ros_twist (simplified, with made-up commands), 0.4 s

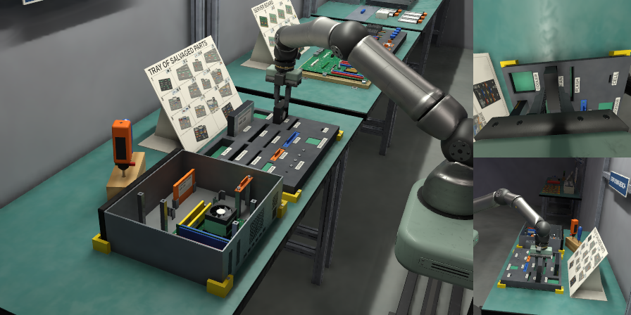R 619 -347 104, 0 0 -100, -100 2 0, 24. Base. Camera 92 1221 800, 35 -80 -49, -91 -42 3

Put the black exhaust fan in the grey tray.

twist: {linear: {x: 0.001, y: -0.001, z: -0.014}, angular: {x: 0.00, y: 0.00, z: 0.00}}
gripper: {position: 0.000}
cmd_vel: {linear: {x: 0.000, y: 0.000}, angular: {z: 0.000}}
